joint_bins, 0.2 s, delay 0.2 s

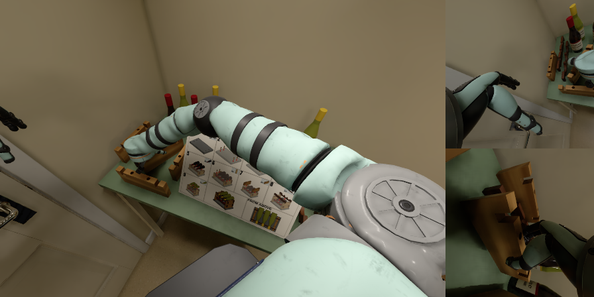R joints 92 12 -117 56 -142 67 -135, 622 -72 71, 14 -55 -83, 97 25 0, 36, tips 13 15 104, 20 64 105, 5 63 105. L joints 98 71 -68 115 108 -98 98, 477 178 378, 0 0 -100, -100 0 0, 81, tips 13 10 103, 18 -89 104, 3 -90 105. Torso joints 338. Base. Head -32 46. Camera 84 -41 607, 56 -37 -74, -52 -85 2

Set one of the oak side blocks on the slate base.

128 128 128 128 128 128 128 64 128 130 128 128 124 128 128 125 128 128 128 128 128 128 128 128 255 128 128 128 128 128 128 128 128 128 128 128 128 128 128 128
